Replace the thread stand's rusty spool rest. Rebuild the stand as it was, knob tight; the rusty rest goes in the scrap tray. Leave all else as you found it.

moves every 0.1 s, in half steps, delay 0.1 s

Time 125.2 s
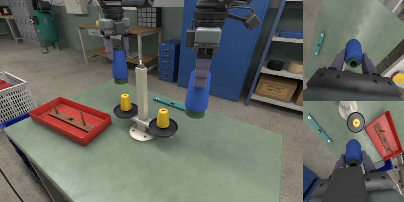C532 R473543397500600501418500443051e490491479 L529543349500600500473500404050e580488421

R524506419 L420506533
R517508442 L443508525
R512510464 L464510516
R507508483 L484508509
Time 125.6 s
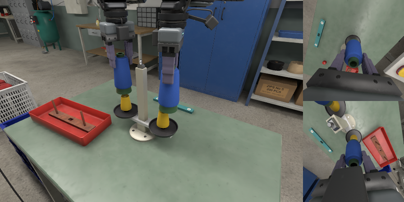C532 R477545382500600501417500444051e485486468 L514545355500600500473500404050e575486420

hold
hold
hold
R500512500 L500512500
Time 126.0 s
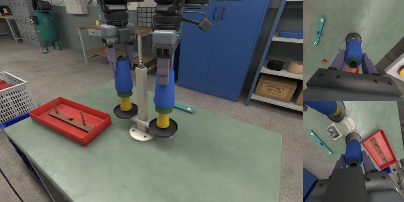C532 R478546380500600500418500443051e484486467 L512546356500600500473500404050e574485420

R501526498 L499526497
R499538497 L499540497
R499548497 L501550498
R500556500 L500556500
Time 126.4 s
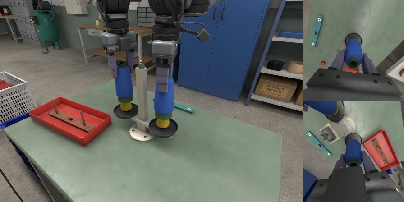C532 R478554380500600500418500443051e481485466 L512554355500600500473500404050e575485418

R499556502 L500556500
R500544500 L500544500
R501530498500500500523 L503530499500500500523
R500516500 L501514498
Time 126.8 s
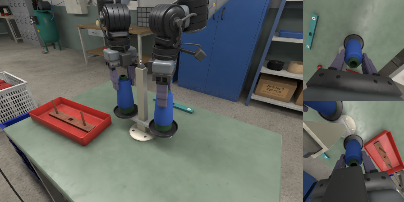C532 R478564380500600501418501443051e478484464 L512565355500600500473500404050e574483415

hold
L499502502
hold
hold
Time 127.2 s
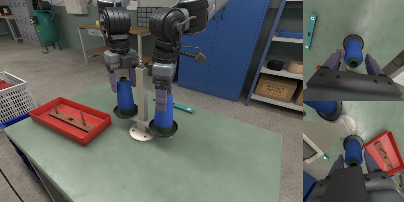C532 R478565380500600501418501443074e478484464 L512565355500600500473500404073e574483415

hold
hold
R500486500 L500482500
R500468500 L500462500
R501448503 L504446510500502500500
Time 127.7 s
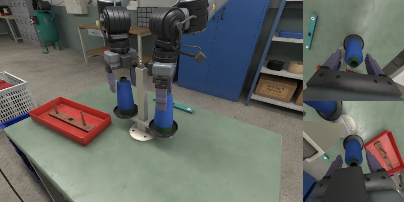C532 R478563380500600500418500443074e479485465 L512562355500600500473500404073e574484416

R499436513500500500478 L512438529500504500472
R490454546 L528458559500510500500
R482480579 L541484585501516498500
R479498597 L548500601501520498500
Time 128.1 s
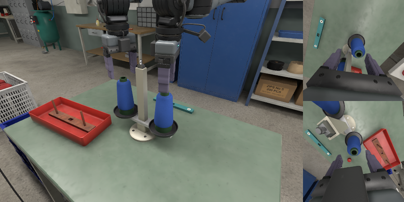C532 R476552386500600500418500443074e484490476 L516551364500600499468499405073e582491429

R479506595 L546506600502520501500
R479520591 L546516596502518501500
R479534586 L545528593501518498500
R482552577 L541546587501516498500
